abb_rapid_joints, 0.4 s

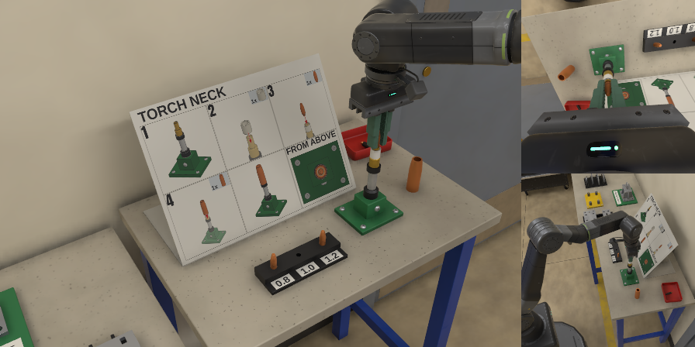R joints -14 43 59 0 78 -153, 657 84 1004, 0 0 -100, 23 97 0, 10. Torso joints 421. Camera 157 820 1574, 60 -53 -60, -68 -73 -3
MoveAbsJ [-14.2,42.7,59.1,0.1,77.9,-152.7], vmax, fine, tool0;
g_MoveTo 10.5;
Set_torso [421.2];

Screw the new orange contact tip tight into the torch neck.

MoveAbsJ [-14.2,42.7,59.1,-0.1,78.1,-101.3], vmax, fine, tool0;
g_MoveTo 0.5;
